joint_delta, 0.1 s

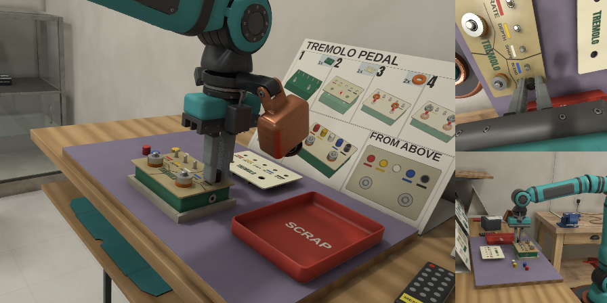R joints -9 1 103 0 77 91, 651 96 75, 0 0 -100, 99 15 0, 15. Camera 354 -377 312, 52 78 -34, 85 -52 11

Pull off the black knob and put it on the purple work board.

R501503495500502499485
